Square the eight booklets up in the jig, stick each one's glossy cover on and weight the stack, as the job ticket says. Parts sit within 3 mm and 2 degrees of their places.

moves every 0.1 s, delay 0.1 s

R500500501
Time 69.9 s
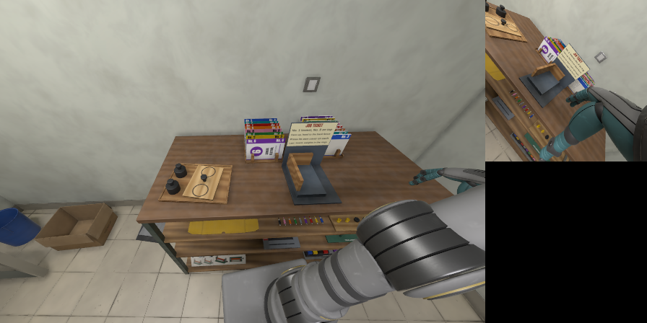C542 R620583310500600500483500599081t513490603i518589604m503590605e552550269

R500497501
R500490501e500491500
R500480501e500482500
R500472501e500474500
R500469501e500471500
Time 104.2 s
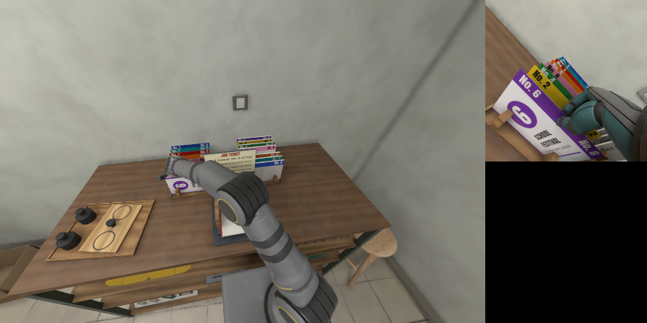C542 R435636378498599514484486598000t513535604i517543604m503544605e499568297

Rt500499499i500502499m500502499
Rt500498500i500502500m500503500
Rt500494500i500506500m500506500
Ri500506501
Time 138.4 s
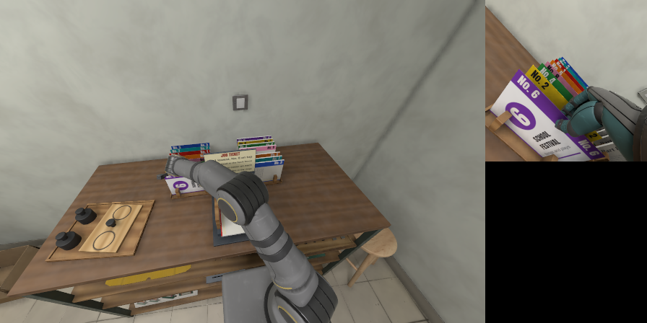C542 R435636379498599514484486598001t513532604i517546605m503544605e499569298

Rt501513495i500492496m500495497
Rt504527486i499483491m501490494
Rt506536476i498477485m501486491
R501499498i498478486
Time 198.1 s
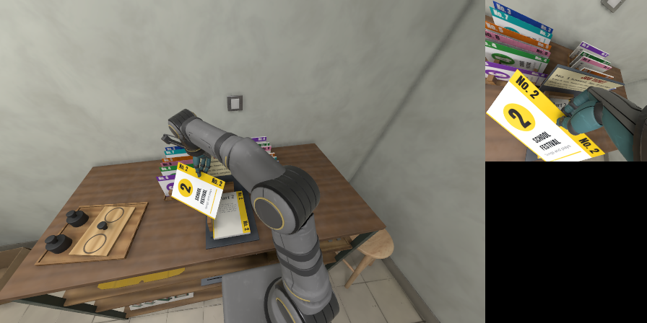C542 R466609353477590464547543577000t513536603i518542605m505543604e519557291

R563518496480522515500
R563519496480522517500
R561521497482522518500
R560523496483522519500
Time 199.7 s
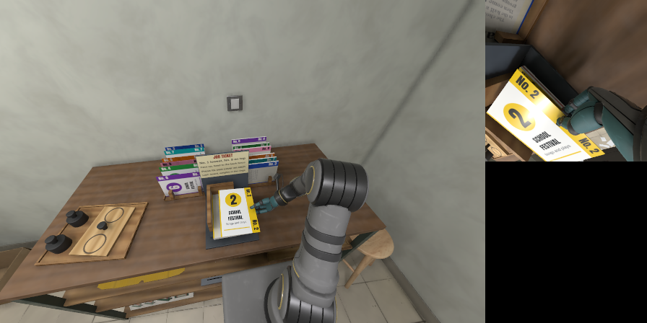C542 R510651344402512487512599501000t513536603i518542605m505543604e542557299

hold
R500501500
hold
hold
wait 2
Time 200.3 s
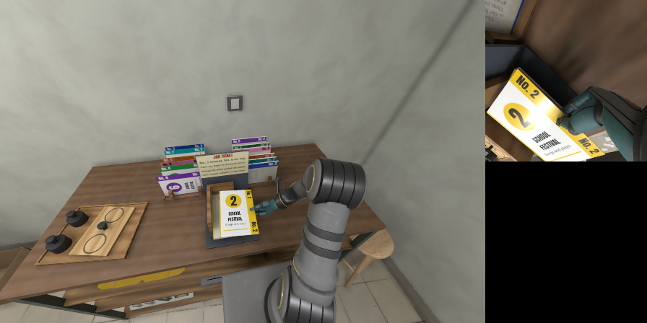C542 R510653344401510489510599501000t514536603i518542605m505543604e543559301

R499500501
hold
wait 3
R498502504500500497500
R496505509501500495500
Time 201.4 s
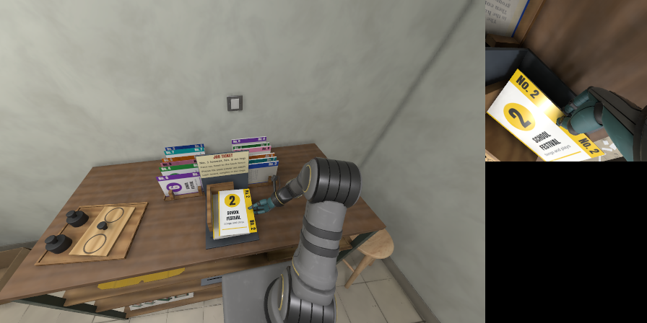C542 R508655347402517489517599502000t514536603i518542605m505543604e541559302

R498510504t507533478m500489494
hold
hold
Rm502492496
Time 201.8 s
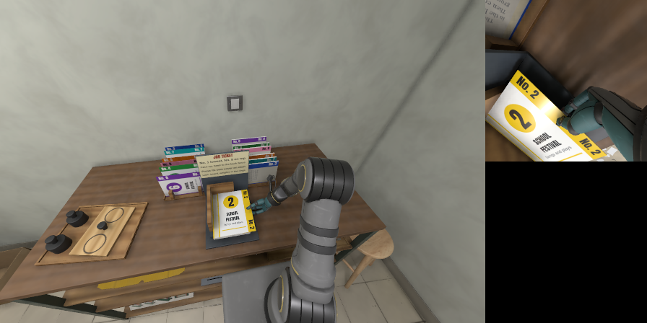C542 R507659349403524489524597503000t513535603i518542605m502543604e540560304

R500500500
hold
Rt505526485i498479487m502494497
Rt502510496i499492496m501498499
Rt500499500i500501500m500501500
Rt500499500i500501500m499501500
Rt500499500i500501500m499502500
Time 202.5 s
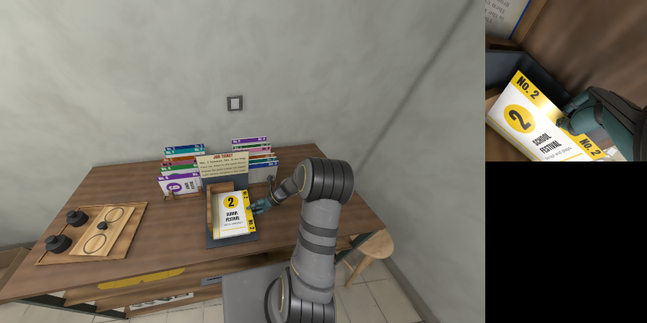C542 R507659349404524489524597503000t513534604i517544605m501544605e540560304

Rt501498500i500502500m499502500
Rt500495500i500507500m499506500
Rt500493500i500508499m501506500
Rt500496501i500505500m502505501
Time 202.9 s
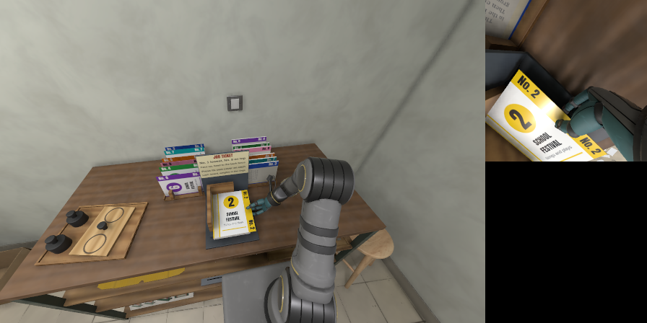C542 R507659349404524489524597503005t513530604i518548605m500548605e540560304

Rm502502500
R501500501m502501500
R506501501
R513502502
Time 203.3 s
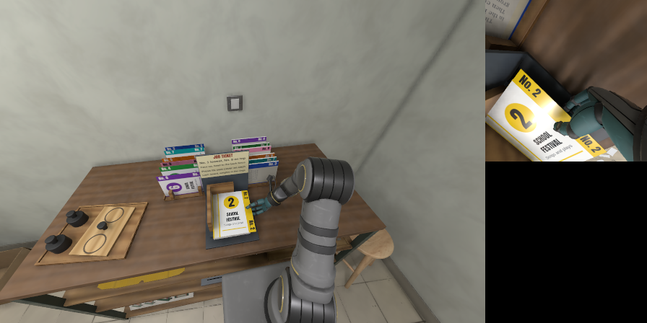C542 R507659349404524489524597503012t513527605i518552605m503552605e540560304

R519502503
R521500502500500499500
R516497498500498497500
R510493493501496495500
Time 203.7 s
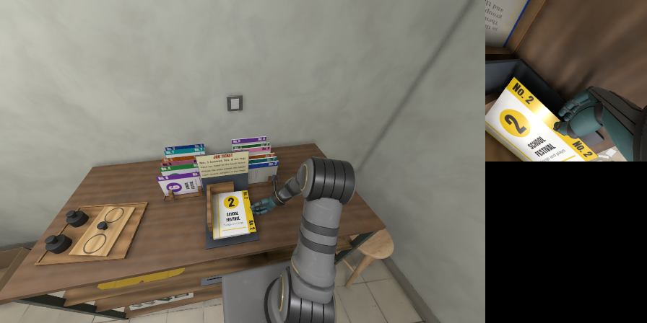C542 R512660350404524489524597503012t513527605i518552605m503552605e541561305

R502492492501495494500
R497493492501496495500
R490496494
R485498496
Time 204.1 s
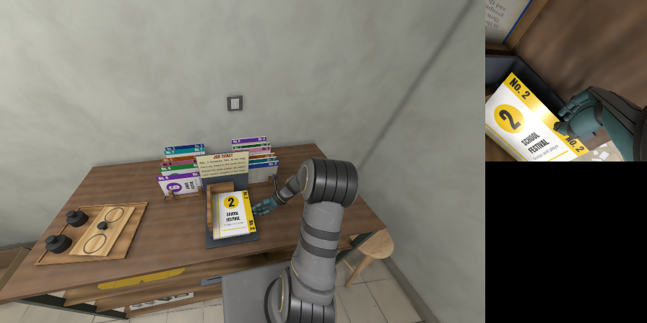C542 R513658347406530485530595505012t513527605i518552605m503552605e540558302

R482499498
R481499500
R484499502
R487500504
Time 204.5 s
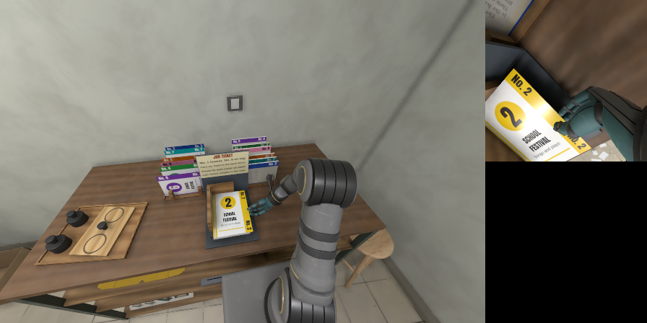C542 R508658346406531484530595505012t513527605i518552605m503552605e538557300

R492500504
hold
hold
hold
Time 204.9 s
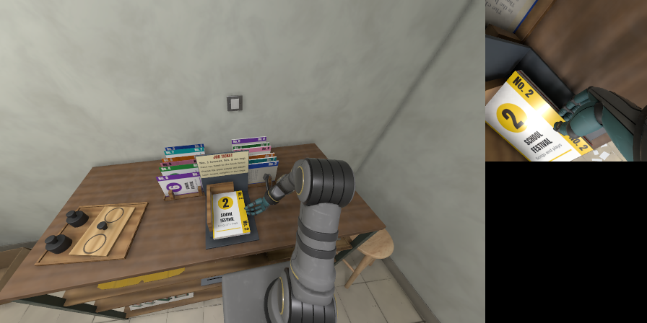C542 R505658347406531485530595505012t513527605i518552605m503552605e537558301

R504498501
R509496502500500499500m500500501
R509487502501500496500
R506479501501500492500
R498476500502500489500
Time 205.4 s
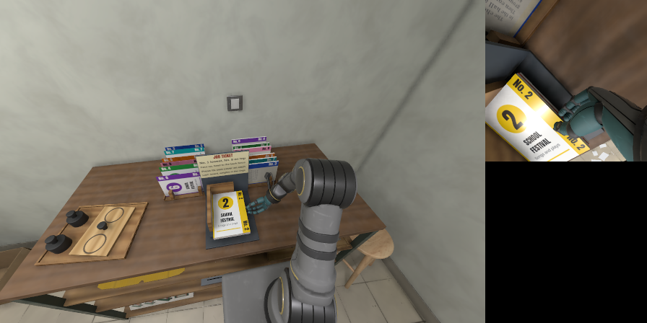C542 R507656348407533485532594506012t513527605i518552605m503552606e537557300

R490478499502500487500
R479485499503500485500
R468492498503500482500
R458497496503500479500
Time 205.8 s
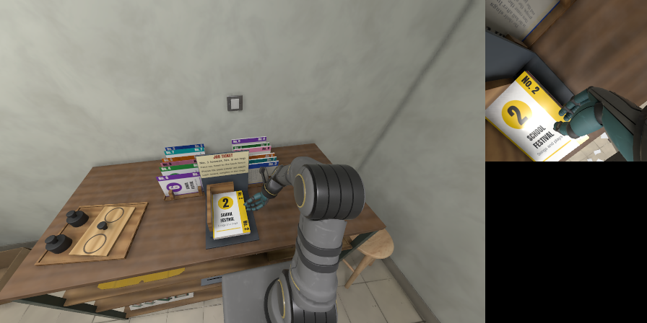C542 R504650348413547486546588508012t513527605i518552605m503552606e534553292

R452500496503500476500
R448500496504500475500
R448501496505500476500
R454501496505500479500
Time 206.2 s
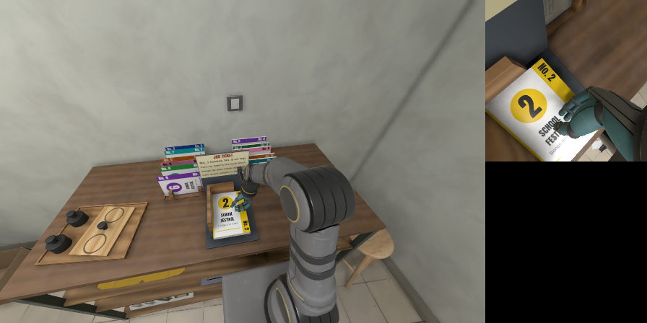C542 R489650346428568487567574511012t513527605i518552605m503552606e527551288

R462502497504500482500
R474508498503501488500
R484514499502501492500
R493518500
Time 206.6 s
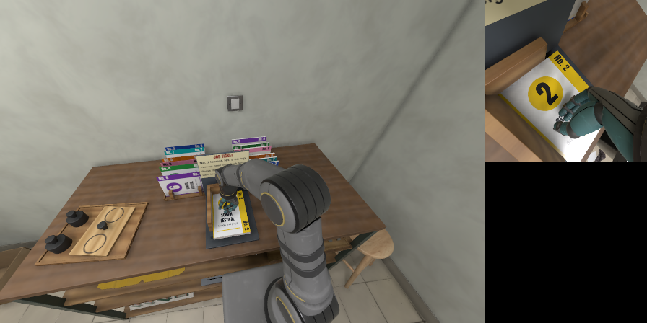C542 R478652345442581490579559513012t513527605i518552605m503552606e520553289

R497518500
R500514500
Rm500501500
hold
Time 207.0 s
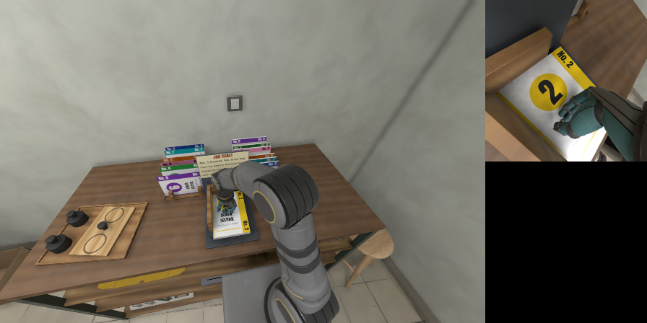C542 R477656345444582491581557514009t513527605i517550605m503548604e517555292

Ri500503501m500506502
Ri500504501
Ri501505501m500508503
R498504500m500509504
R498496500i501506502m500510504
R499485501i500506502m500511504
R501471502500499501500i500506502m500510503
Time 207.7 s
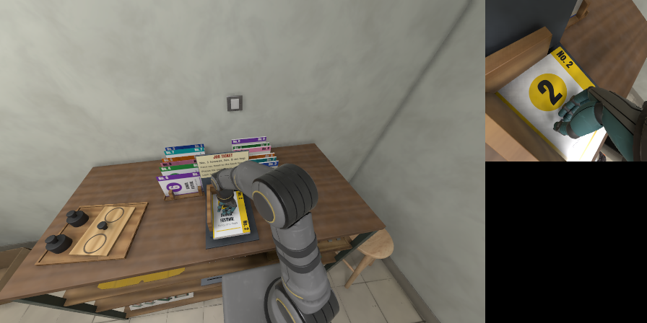C542 R482661344444582490581557515010t513527605i518550605m504549604e522559291

R505459504500497500500i500501500m500504501
R510458507500494498500i500498499m500497499
R515464511501490496500t500499500i500497499m500495498
R523472516502485493500m500495498
